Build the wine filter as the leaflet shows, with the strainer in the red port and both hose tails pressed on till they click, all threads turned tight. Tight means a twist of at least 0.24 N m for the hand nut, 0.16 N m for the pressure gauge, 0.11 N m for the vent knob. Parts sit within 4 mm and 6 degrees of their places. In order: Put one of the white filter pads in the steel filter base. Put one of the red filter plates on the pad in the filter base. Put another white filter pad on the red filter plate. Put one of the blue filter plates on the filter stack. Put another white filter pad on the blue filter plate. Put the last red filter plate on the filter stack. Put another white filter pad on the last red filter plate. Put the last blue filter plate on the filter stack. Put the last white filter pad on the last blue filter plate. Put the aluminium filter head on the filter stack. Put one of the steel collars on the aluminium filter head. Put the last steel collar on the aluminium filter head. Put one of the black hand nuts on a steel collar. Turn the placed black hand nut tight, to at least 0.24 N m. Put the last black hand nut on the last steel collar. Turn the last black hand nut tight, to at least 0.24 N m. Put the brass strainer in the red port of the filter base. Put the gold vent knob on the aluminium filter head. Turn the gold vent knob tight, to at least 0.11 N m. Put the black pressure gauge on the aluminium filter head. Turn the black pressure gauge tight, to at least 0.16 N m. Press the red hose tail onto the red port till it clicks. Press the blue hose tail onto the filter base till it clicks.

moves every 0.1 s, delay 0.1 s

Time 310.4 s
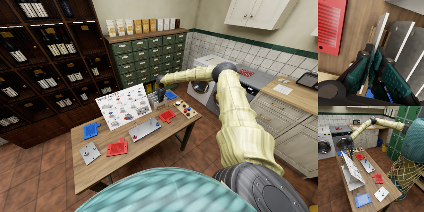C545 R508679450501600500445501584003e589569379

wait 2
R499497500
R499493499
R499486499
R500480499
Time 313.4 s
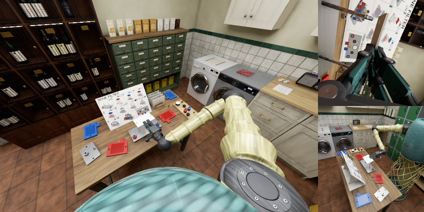C545 R480666371444517581490402514003e611605367

hold
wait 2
R499501500
R499501501
hold
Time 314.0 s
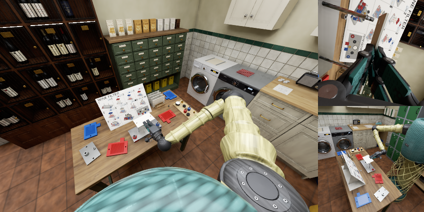C545 R480667371444517581490402514003e611605367

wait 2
R499501499
R499502499
R499504499
R499506499501500500500
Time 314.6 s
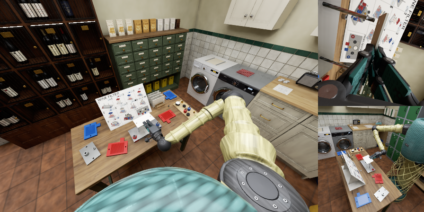C545 R479667371445517581490402514003e611605368

R500507499
R500507499
R500505500
R499502500
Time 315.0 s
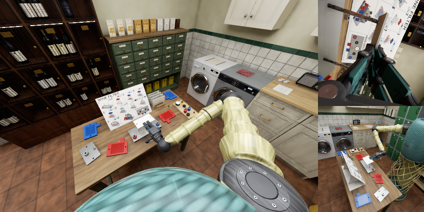C545 R479670371445517582490401513003e610607368

R499501500
hold
hold
hold
R500504500499500500500
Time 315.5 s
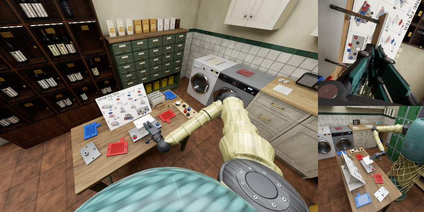C545 R479671371445517582490401513003e609608368

R500511500
R499521500498500499500
R499529500497500498500
R499533500496500497500
